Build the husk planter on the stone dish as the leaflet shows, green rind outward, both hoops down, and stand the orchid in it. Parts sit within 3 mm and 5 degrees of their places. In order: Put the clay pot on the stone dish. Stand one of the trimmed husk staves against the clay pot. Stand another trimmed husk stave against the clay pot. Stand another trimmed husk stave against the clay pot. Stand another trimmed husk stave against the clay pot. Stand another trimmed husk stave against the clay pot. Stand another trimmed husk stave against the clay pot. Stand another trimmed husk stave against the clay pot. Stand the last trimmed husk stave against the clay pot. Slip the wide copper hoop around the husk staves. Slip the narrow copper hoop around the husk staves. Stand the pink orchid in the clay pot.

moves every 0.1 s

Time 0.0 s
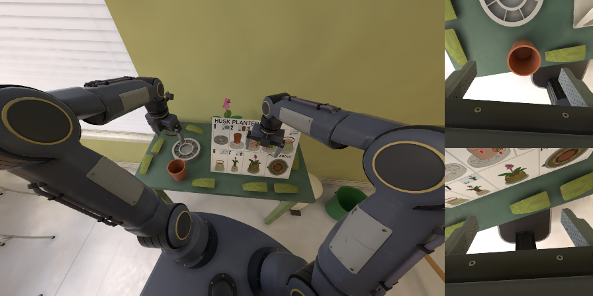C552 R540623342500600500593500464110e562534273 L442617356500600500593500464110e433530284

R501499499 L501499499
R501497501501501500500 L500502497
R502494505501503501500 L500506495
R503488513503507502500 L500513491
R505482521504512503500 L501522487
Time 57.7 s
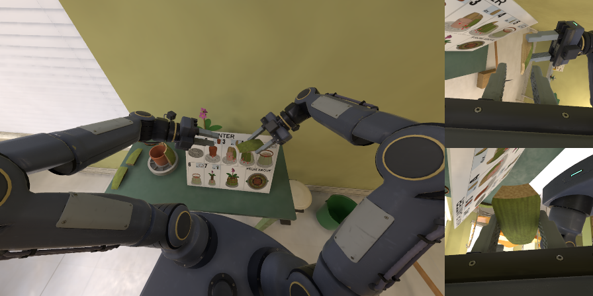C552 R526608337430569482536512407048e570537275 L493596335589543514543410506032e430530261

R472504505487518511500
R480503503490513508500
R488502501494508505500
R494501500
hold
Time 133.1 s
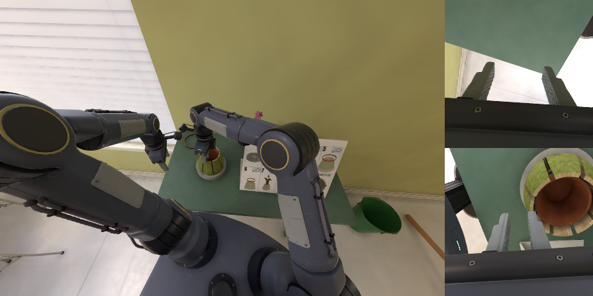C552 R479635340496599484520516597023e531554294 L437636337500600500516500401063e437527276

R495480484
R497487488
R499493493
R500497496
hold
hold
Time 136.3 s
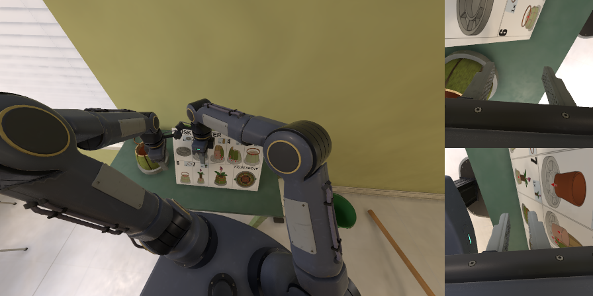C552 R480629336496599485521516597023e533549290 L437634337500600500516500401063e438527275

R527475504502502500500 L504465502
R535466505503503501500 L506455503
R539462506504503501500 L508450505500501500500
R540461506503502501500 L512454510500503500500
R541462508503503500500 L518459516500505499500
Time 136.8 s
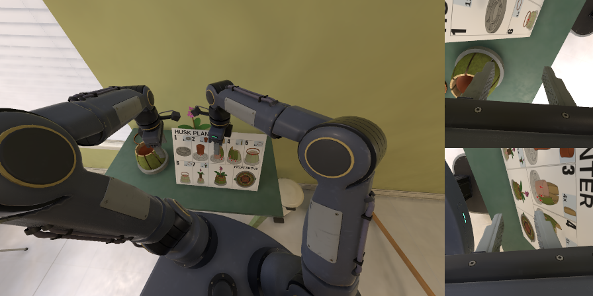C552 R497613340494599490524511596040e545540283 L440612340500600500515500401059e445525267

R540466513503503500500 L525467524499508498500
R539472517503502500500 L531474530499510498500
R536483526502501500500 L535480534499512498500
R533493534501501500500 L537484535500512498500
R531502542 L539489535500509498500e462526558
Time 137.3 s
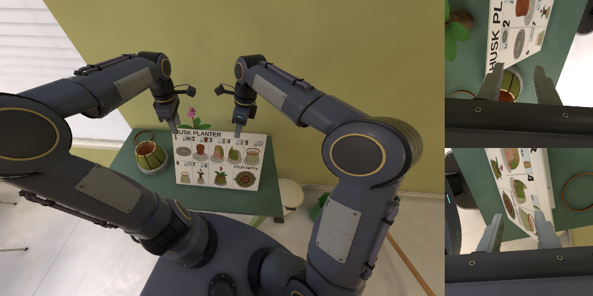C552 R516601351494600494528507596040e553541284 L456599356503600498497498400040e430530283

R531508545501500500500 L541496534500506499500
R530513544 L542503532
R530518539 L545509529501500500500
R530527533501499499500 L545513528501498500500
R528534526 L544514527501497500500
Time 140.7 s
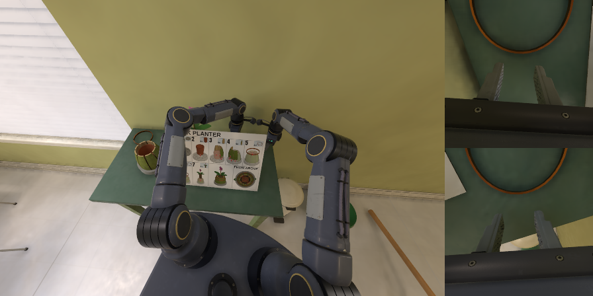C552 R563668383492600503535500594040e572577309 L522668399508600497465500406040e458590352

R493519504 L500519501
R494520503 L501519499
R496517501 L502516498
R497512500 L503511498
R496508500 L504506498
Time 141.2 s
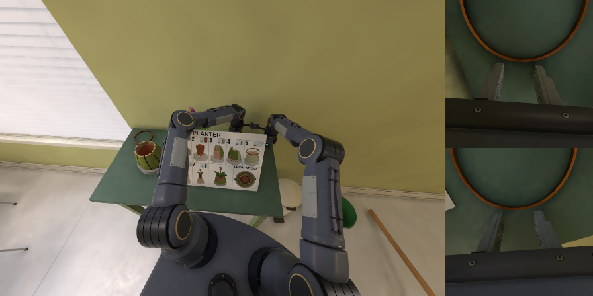C552 R560677385492600503535500594040e570584312 L522677399508600497465500406040e460595352

R495503501 L505502497
R494500501 L506500497
R495499500 L504499497
R495499500 L505499497
hold
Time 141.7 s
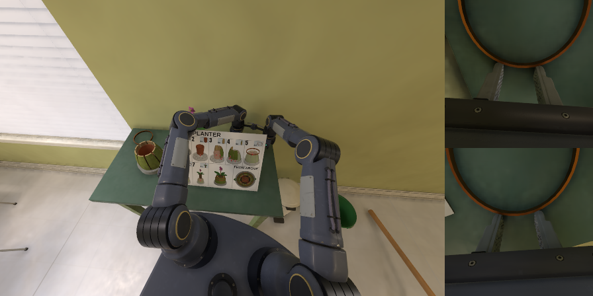C552 R559678386493600503536500593040e568585313 L523678399507600497465500406040e461595352

L505498497
R495495499 L505495497
R495490499 L505490497
R494481499 L504481496
R493472498 L502472496
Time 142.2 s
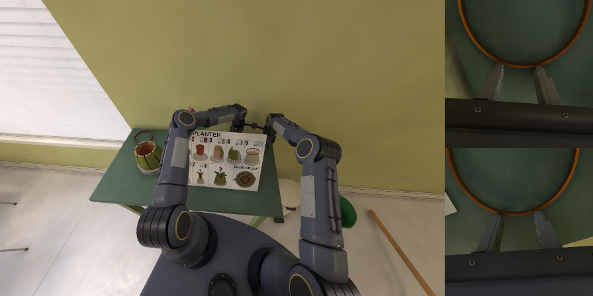C552 R558674385493600503536500593040e568583312 L523674398507600497465500406040e461593352

R491461498 L500461495e494483497
R489453497500499502500 L498453494e492480496
R487449496 L496449494
R486449495 L495448493
R485447495 L495447493
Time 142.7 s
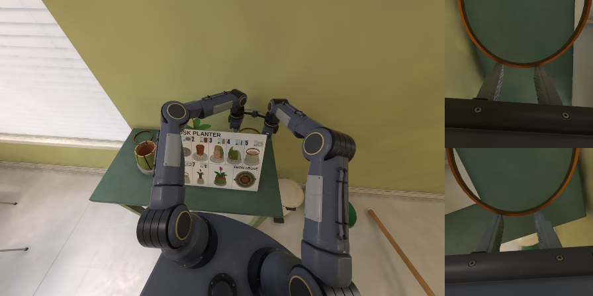C552 R555652384493600503536500593041e567571307 L520652397507600498465500406040e456581349

R485447495 L495446493
R485447495 L494447493
R485446494 L494445492e496481491
R485446494 L494446492
R485446495 L494446493
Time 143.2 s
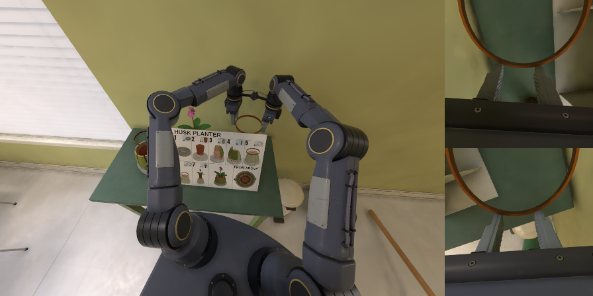C552 R550626382493600503536500593041e563561302 L515626395507600498465500406040e453569343

R486447495 L495447493
R485448494 L494448492
R482452492 L490450490
R477459491 L485458489
R468469488 L477468486
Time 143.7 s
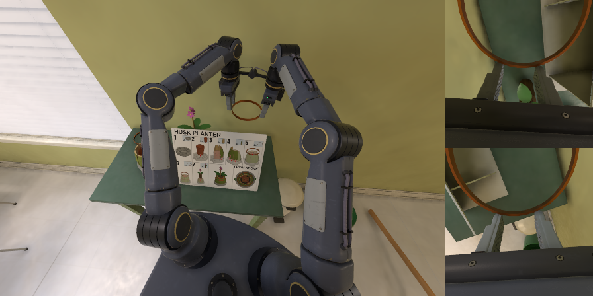C552 R543601380493600503536500593041e557559301 L508601392507600498465500406040e452559337

R460479485 L469479483e472488487
R453489481 L462488479
R449495479 L458495478
R447498478 L456498477
R446499478 L455498477
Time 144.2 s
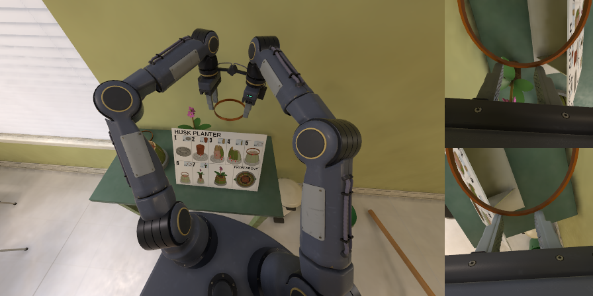C552 R522596371493600503536500593041e549552296 L487596384507600498465500406040e433552326

R446499478 L455498477
R448499479 L457498477
R448498479 L456498477e477488465
R448498479 L457498477
R451499480 L460498479
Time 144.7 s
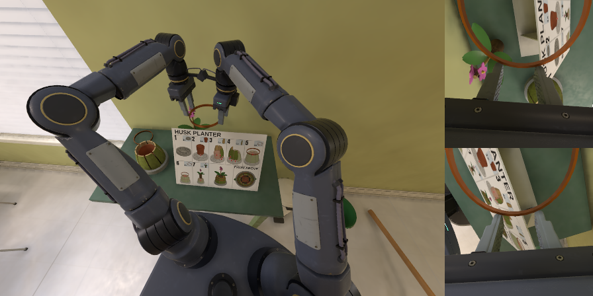C552 R497596362493600503536500593041e538549291 L462596374507600498465500406040e420544307

R459499483 L468498482
R470499488 L479498486
R480499492 L489499490
R489499495 L498499494
hold
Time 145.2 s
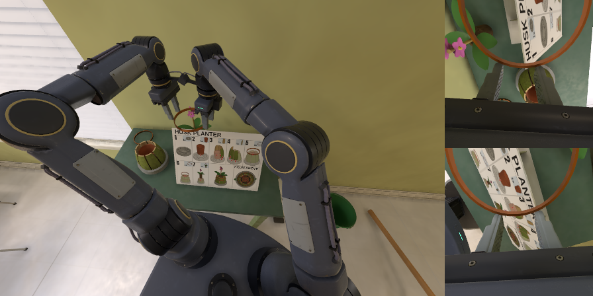C552 R485596357493600502536500593041e532550290 L450596369507600498466500406040e419540297

hold
hold
B499503500
B497511500
B494524500
R493499499 B490537500
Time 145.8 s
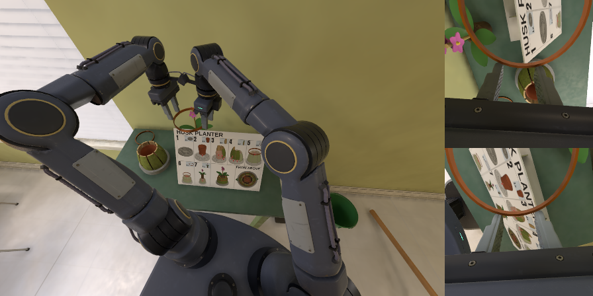C552 R484596357493600502536500593041e530550290 L449596369506600498465500406040e418540297

B487547500
B484556500
B483562501
B483564501
B483564500
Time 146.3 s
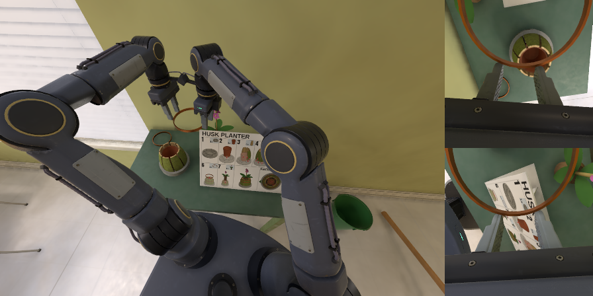C552 R485596357493600502536500593041e532550290 L450596369507600497465500406040e420540297

B483563500
B485556500
B487548501
L507498497 B490536501
B493524500
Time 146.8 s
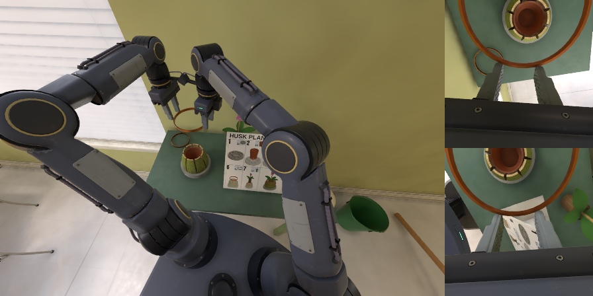C552 R486596356493600502536500593041e533550290 L450596369507600497466500406040e420540297

hold
hold
hold
hold
hold
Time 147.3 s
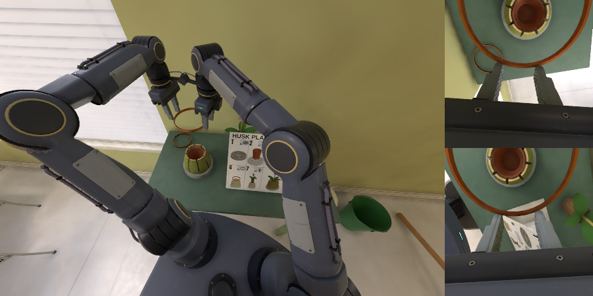C552 R485596357493600502536500593041e532550290 L450596369507600497466500406040e419540297

hold
hold
hold
R496503498 L505503496
R496510497 L505510495
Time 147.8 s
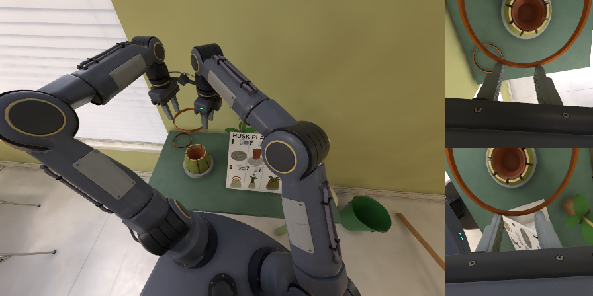C552 R485597356493600502536500593041e532550290 L450597369507600497466500406040e419540297

R496520495 L505520494
R496530493501500502500 L506530493
R496540492 L506540491
R496545491 L506546490
R496549490 L505549490499502499500
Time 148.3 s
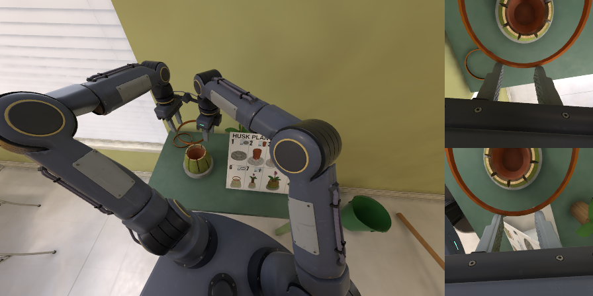C552 R485614354493600503536500593041e535548289 L450614367507600497465500406040e417540297

R496548490501500502500 L505548490e488512510
R496545492 L506545491500501498500e487514511
R496542493 L505542492
R496534494 L505534493
R496524496 L506525495500501499500
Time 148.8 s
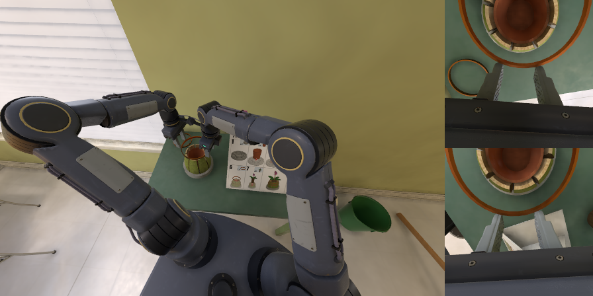C552 R485637350493600503537500593041e535550291 L450636364507600497464500407041e413546302

R496514497 L506515496
R496508498 L505508497
L505502498
hold
hold
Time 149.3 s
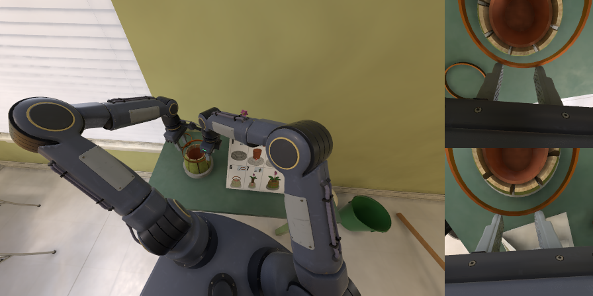C552 R485641350493600503537500593041e535551292 L450641363506600497464500407041e412548304

R495499500 L504500498
R494500501 L503501499
R492503502 L502504501
R492507502 L501508501
R492512502 L502513500
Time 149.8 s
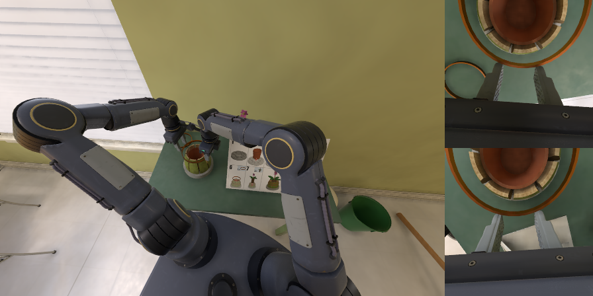C552 R483644351493600503537500593041e533553293 L448644364507600497464500407041e411549305

R494516501 L503517499
R495518500 L505519499
R496519499 L505520498
R496516499 L505517498
R496513499 L505514497
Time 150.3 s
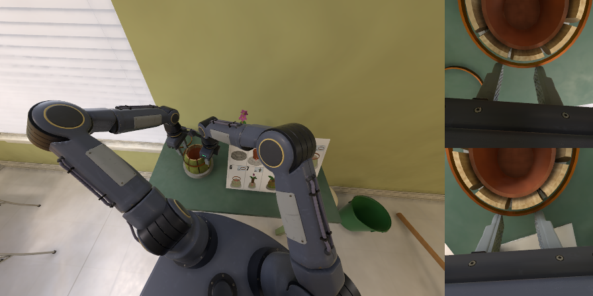C552 R483653351493600503537500593041e532557296 L448654365507600497464499407041e409554309

R496509500 L506509498
R496506499 L506506498
R496503499 L505503498
L505501498
L505500498
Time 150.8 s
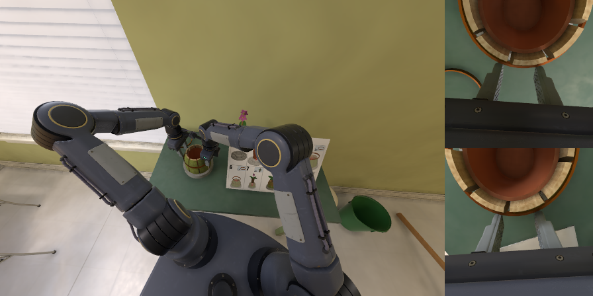C552 R483656351493600503537500593041e531558297 L448656365507600497464500407041e409555311

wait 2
R497499499 L504499498
R498499498 L503499499
R500499497 L501499500
R503498497500500501500 L498499500
R506496496 L495496501
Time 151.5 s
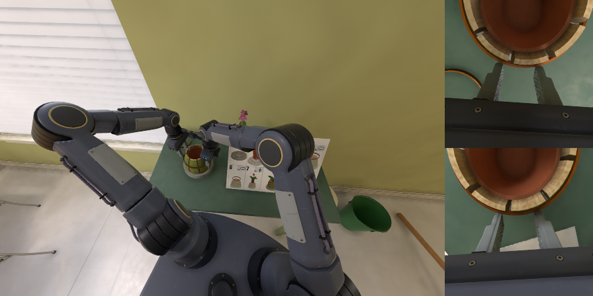C552 R483656351492600503537500593040e532558297 L448656365508600497463500407040e408556311

R508492496 L493491502
R507483496 L494482501e498496492
R505475497 L495475501
R503470498 L496474504
R502470499 L494480510500500501484
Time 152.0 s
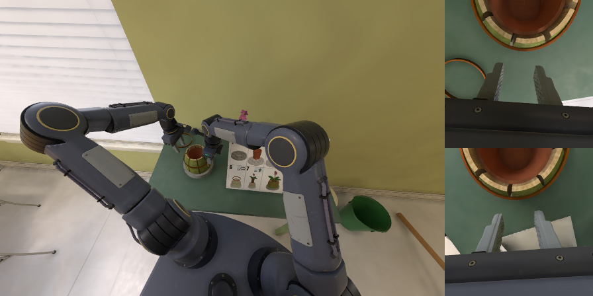C552 R486647350491600503537500593040e535553294 L445648367508600497464500407040e408553307

R501477499 L489495519501500502500
R500485499 L485511527
R500493499 L481524532501500502500
L480530535502499503500
L482530533502499503500
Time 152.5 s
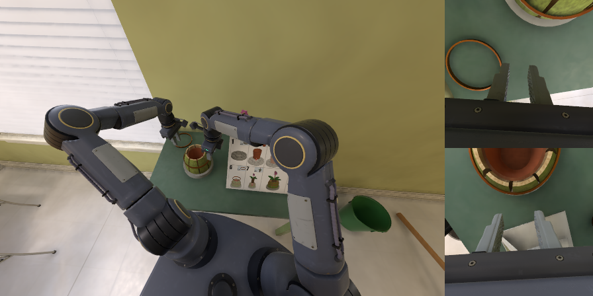C552 R486640350492600503537500593040e537550292 L437654381505600498464500407024e407562316

L484525528502500503500
R500499498 L488518519
L494510511
L497504504501500501500
L499500501
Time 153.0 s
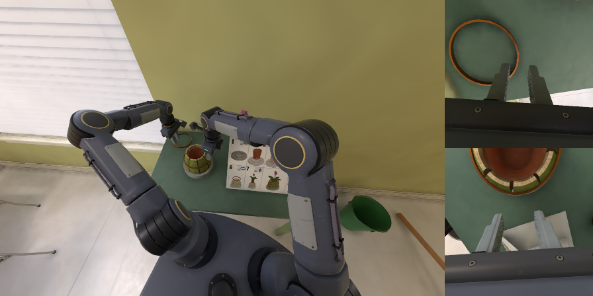C552 R486640350492600503537500593040e537550292 L431663390502600499464500407024e407571323

hold
L501499499
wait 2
L500502499
L500506499
L499512499501499501500e497510504
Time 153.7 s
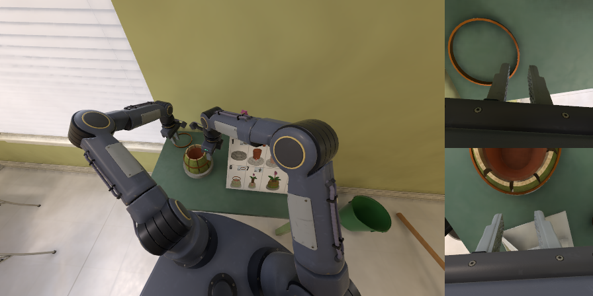C552 R486640350492600503537500593040e536550292 L431664391502600499464500407024e407572324

L499516500
L499520500501500501500
L499522500500500501500
L500519499
L500516499
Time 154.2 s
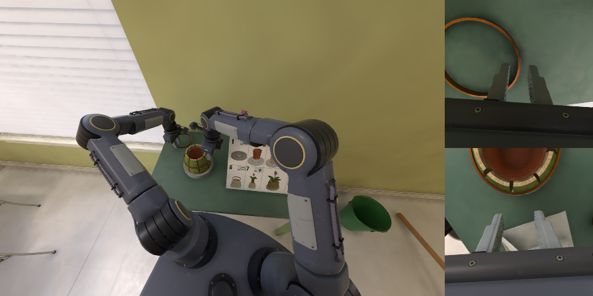C552 R486640350492600503537500593040e537550292 L431675391500600500465500406024e406578327

L500510499
L500506499501500500476
hold
L501500498
hold
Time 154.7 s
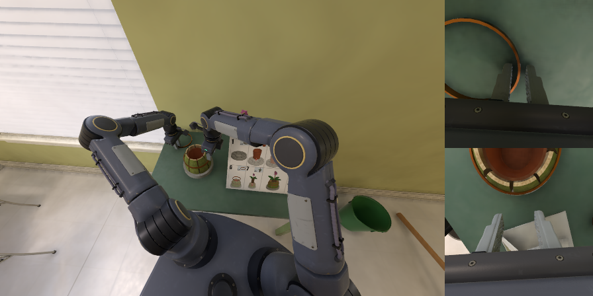C552 R486640350492600503537500593040e537550292 L430678391500600501465501406010e406579328

hold
hold
L500498499
L500494499
L500489498
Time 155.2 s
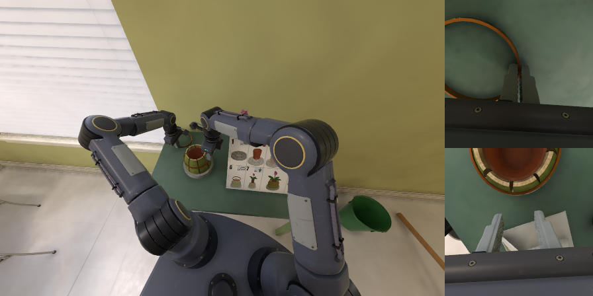C552 R486640350492600503537500593040e537550292 L430677391500600501465501406003e406579327

L499482495500501501500
L497476491500502501500
L493472482500504500500
L489472472500507499500e489477472
L484474462500509500500e488475465
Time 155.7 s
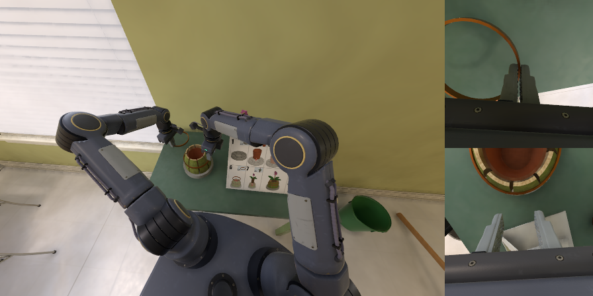C552 R486640350492600503537500593040e536550292 L427665382500600501458501409003e404569319

L481477456499511500500
L481479452499512500500
L480479450499512500500
L480480449499512500500
L482482450497512501500
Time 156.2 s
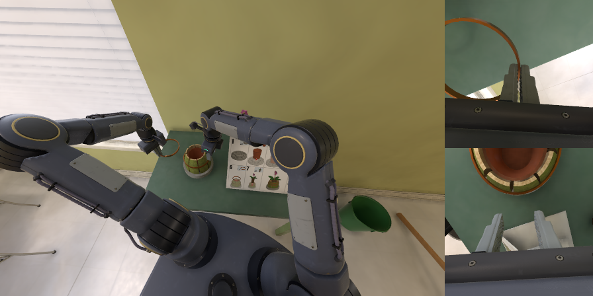C552 R486640350492600503537500593040e537550292 L416654358499600500440499420003e403553297

L485488448494513502500e511476467
L491495449492514502500
L500505449493516501500
L510513454497517500500
L518522460502518498500
